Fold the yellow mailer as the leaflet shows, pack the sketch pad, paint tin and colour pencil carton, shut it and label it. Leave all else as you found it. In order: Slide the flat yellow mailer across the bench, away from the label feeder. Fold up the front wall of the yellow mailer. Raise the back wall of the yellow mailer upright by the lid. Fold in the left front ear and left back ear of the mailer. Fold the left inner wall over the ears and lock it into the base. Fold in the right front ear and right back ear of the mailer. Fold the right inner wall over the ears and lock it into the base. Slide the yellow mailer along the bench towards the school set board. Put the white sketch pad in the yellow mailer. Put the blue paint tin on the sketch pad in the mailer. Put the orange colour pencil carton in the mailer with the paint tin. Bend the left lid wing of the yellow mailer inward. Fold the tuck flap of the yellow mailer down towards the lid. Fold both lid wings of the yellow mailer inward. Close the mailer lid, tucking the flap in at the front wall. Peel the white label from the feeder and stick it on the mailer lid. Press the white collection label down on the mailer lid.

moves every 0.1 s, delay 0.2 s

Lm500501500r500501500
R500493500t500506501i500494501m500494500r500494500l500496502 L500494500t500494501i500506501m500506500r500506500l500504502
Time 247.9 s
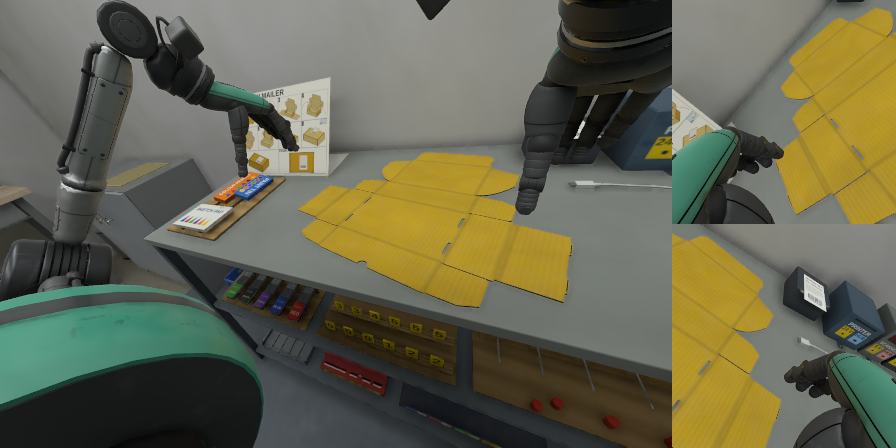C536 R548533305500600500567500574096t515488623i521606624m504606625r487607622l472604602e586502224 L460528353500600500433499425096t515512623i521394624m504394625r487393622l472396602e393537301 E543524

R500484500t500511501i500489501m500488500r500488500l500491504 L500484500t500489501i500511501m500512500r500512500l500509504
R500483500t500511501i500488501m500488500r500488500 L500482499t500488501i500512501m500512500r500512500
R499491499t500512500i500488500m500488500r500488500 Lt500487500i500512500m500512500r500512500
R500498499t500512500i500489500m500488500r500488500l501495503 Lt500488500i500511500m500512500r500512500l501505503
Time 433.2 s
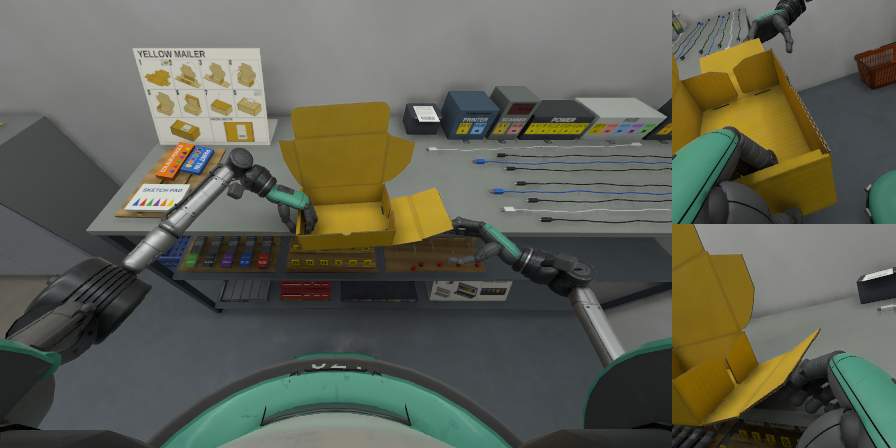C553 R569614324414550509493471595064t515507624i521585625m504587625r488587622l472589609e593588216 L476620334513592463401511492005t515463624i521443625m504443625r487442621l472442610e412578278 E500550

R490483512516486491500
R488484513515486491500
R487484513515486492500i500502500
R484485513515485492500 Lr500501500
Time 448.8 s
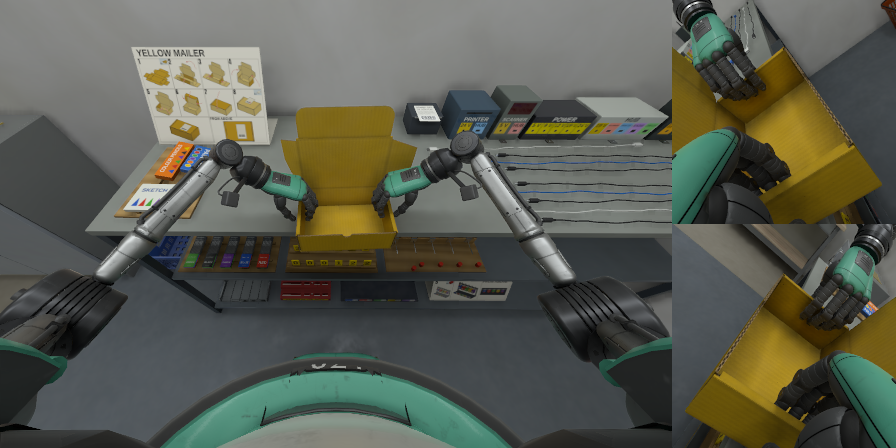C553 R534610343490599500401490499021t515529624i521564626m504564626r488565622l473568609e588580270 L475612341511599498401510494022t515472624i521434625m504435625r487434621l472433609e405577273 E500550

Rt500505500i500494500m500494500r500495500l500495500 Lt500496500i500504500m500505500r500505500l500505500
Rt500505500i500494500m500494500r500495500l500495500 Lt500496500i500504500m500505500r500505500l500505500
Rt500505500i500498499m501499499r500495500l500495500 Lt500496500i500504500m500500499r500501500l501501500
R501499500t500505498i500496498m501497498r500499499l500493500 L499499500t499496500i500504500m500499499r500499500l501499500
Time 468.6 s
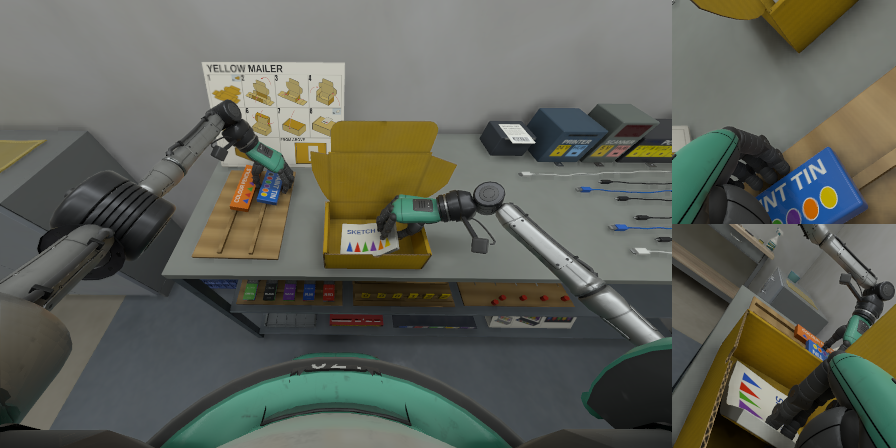C553 R530612327463593506409462515012t514523625i522550626m505550624r487549623l472548609e605577248 L450618374482598501402482507062t515493625i521416625m504415625r487414622l473414609e426556298 E500550

R502507501498500490500t500504499i500502500m500502500r500503500l500504500 Lt500497500i500505500m500505500r500505500l500504500
R504508500498500490500t501502499i500513499m500512501r500512500l499512500 Lt500497500i500505500m500505500r500505500l500504500
R505508501498500490500t501500498i500524497m500518501r499523498l499519500 Li500501500m500501500r500505500l500505500
R506507501498500490500i499523496m500517500r501520498 Lt500489499i500504499m500501499r500501500
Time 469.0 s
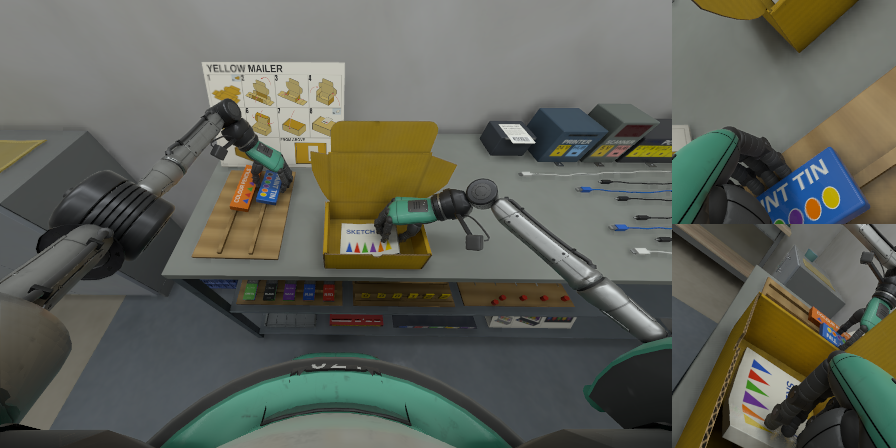C553 R531615327475597504405475515023t514515625i522552626m505554624r487553623l473553609e605576251 L450618375481598502402481507056t515491625i521420625m504420625r487420622l473419609e425556298 E500550

R507503501499500490500t501500499i498516498m499512500r501511499l500509500 Lt501480498i500508499m500503499r500502499
R507488500499500493500t500501500i499502501m499503500r501502500l501507500 Lt501479497i500509499m500504499
R505463500t500503501i500496502 Lt500479497i500512499m500508499l500502500
R510446498500500501500t500504501 L500497500i500513498l500503500
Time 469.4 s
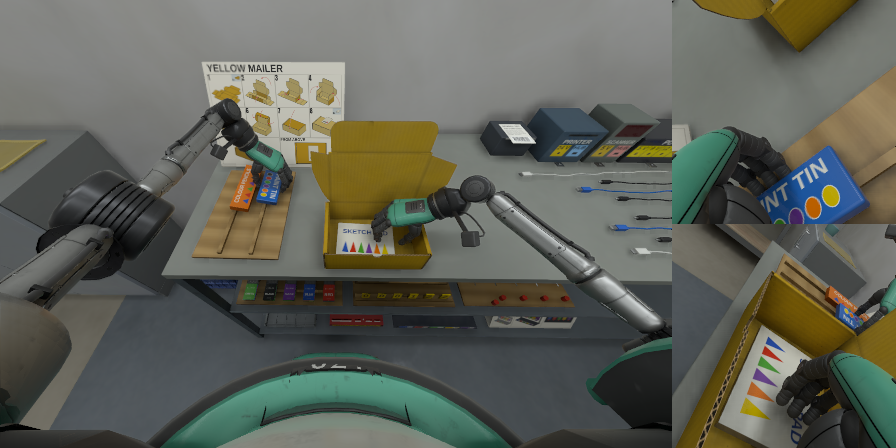C554 R534617327488599502402488516044t515516623i521577623m504574625r488574621l472570609e605574253 L450618374481598501402481507053t516489625i521421625m504420625r487421622l473423609e426556298 E500550

R521445497501500504500t500504501i500498501 L500494500
R536457495501500508500 L500486500
R550470493501500511500t500501500 L501476499
R556483491501500512500e523474467 L504469494500497499500
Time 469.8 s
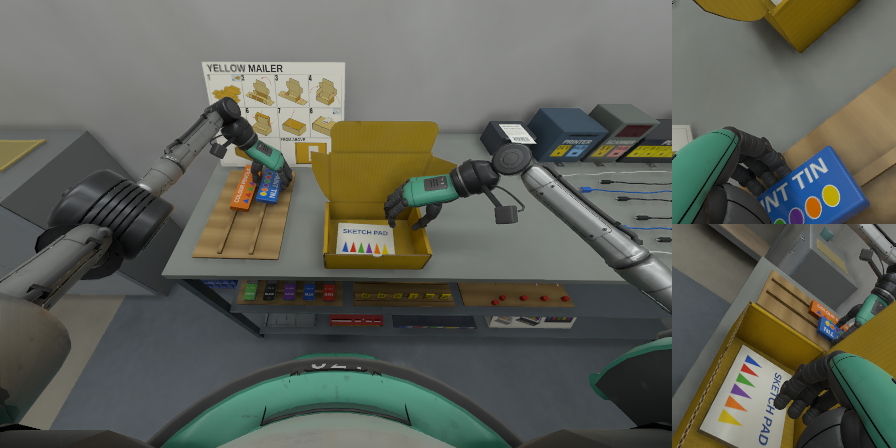C554 R540598326486599503402486516037t515521625i521573625m504573625r488573621l473575609e610568254 L450616375482598501402481507053t516489624i521421625m504421625r487421621l473426609e425556298 E500550

R553491491501500511500 L507468483500492499500
R547497492501500509500 L509470473501488499500
R549499492501500509500 L512472464501484498500
R558500490501500511500 L517475455501479497500
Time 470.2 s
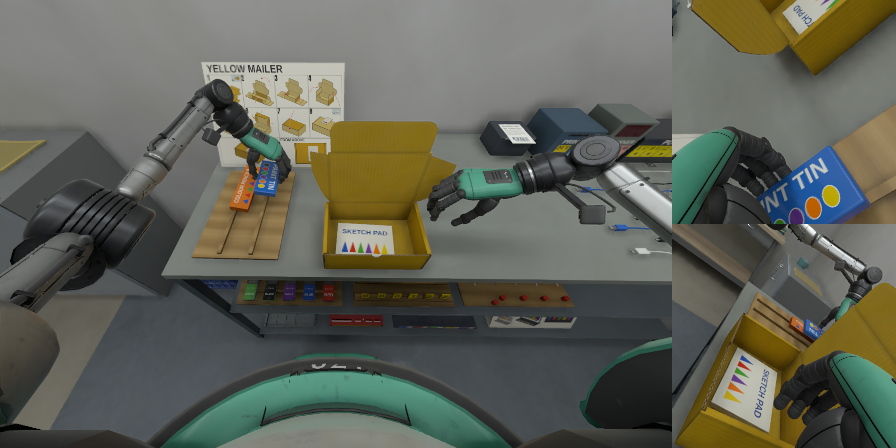C553 R560591323471596505406470516036t515521625i521573626m504573625r488573621l473575609e619558242 L452605371482598501402482500053t516489624i521422625m504421625r487421621l473426609e419557295 E500550

R552500491501500510500 L522482446501475497500e462520460
R530501494 L525491439502472497500
R509501498500500501500 L528497438502470497500t499479497
L531500442502470496500
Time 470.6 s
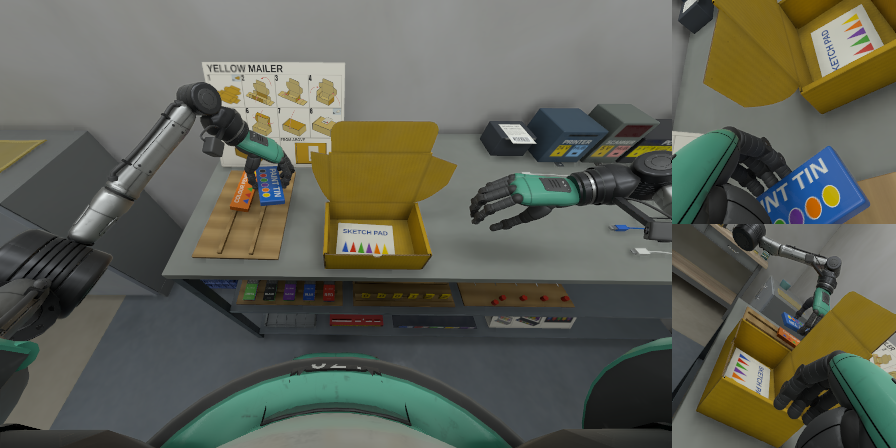C553 R579590320458591507411458515036t515521625i521573626m504573625r488573621l473575609e620557234 L459596352485599499406485470053t516489624i521422625m504421625r487421621l473426609e403566282 E500550

L538500452502470496500
L546500465501470496500
L556500479502469496500
L563500491502469497500
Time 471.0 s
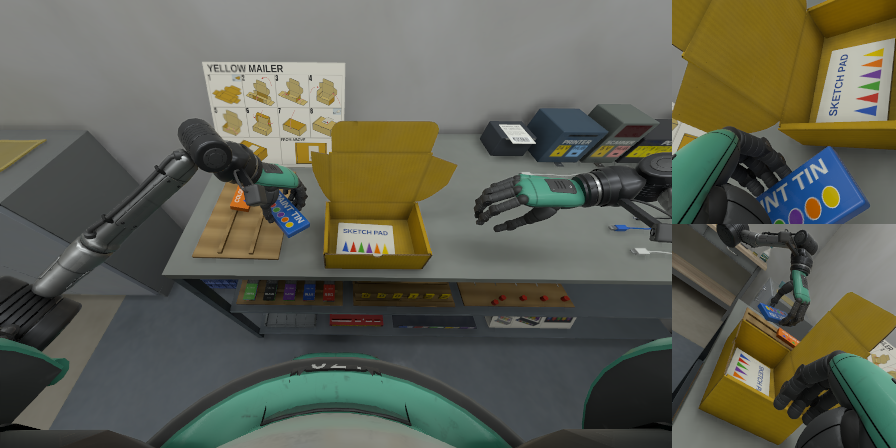C553 R580590320458591506410458515036t515521625i521573626m504573625r488573621l473575609e621557234 L472596331490599498426491433053t515489624i521422625m504421625r487421621l473426609e396572268 E500550

L567499498502469497500
L568498501503469497500
L569499502503469497500
L569500502503469497500
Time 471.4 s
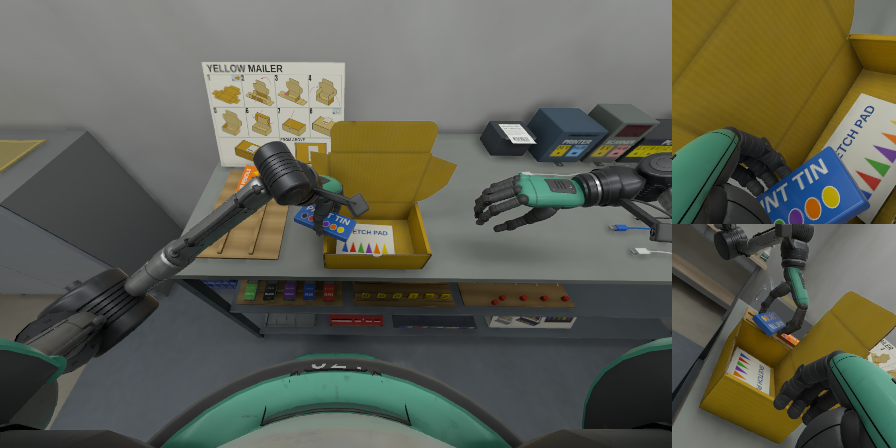C554 R580590320459591506410458515036t515521625i521573626m504573625r488573621l473575609e620557234 L497596327496600497461496408053t515489624i521422625m504421625r487421621l473426609e414581274 E500550

L555499501503476497500
L529499500502487499500
hold
hold
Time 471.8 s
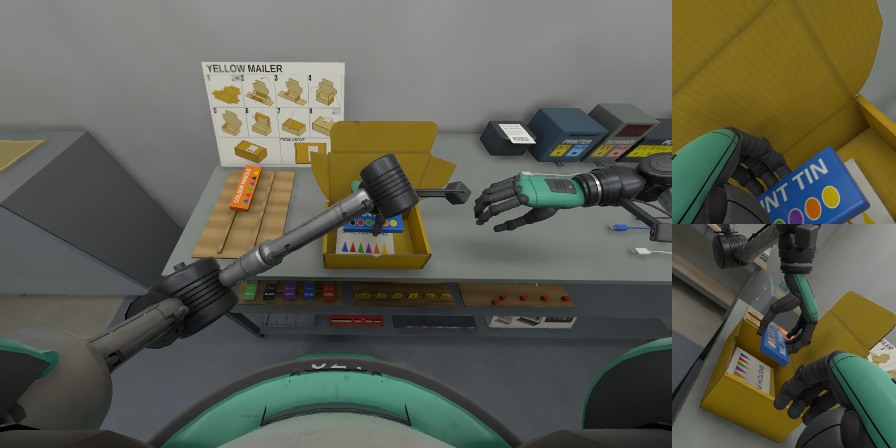C553 R580590320458591506410458515036t515521625i521573626m504573625r488573621l473575609e620557234 L521595327500600500497500400053t515489624i521422625m504421625r487421621l473426609e444583281 E500550

hold
L500500500
hold
L501500500
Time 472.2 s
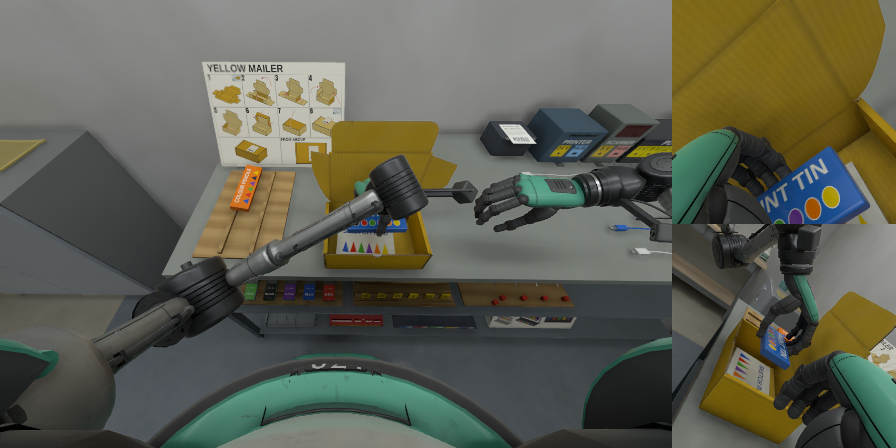C553 R580590320459591506410458515036t515521625i521573626m504573625r488573621l473575609e621557234 L522595327500600500498500400053t515489624i521422625m504421625r487421621l473426609e447583281 E500550

R500499499
L500500500
hold
hold
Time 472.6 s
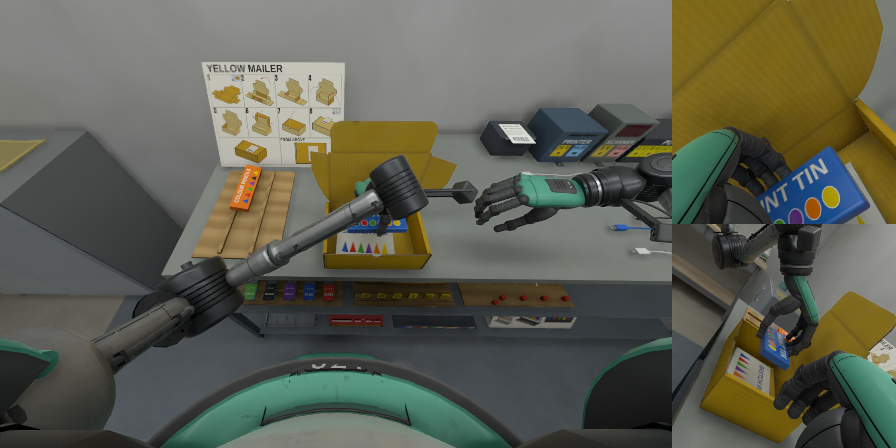C553 R580590319458591506411458515036t515521625i521573626m504573625r488573621l473575609e620557234 L522596327500600500498500400053t515489624i521422625m504421625r487421621l473426609e447583281 E500550

L501518501
L501536502
R500500500 L500548501
L499545501e490509489
L499536500e492506492
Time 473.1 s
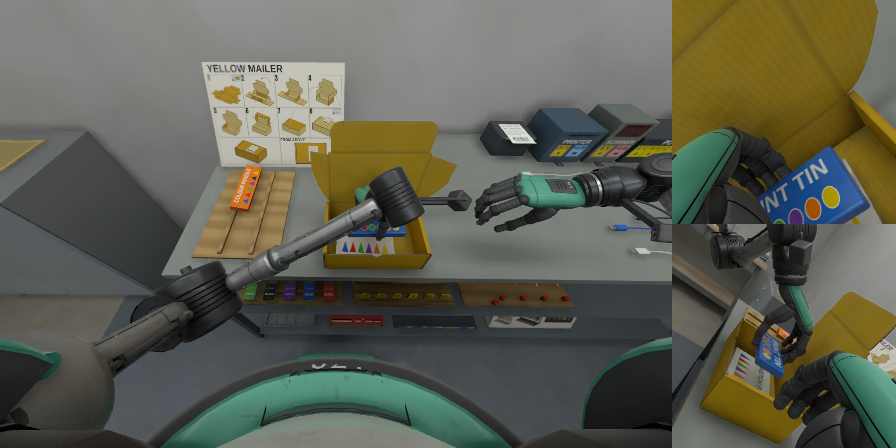C553 R580590319458591506411458515036t515521625i521573626m504573625r488573621l473575609e620557234 L522603327499600500498500400053t515489624i521422625m504421625r487421621l473426609e445585279 E500550

L499524500e495504495
L500511500
hold
hold
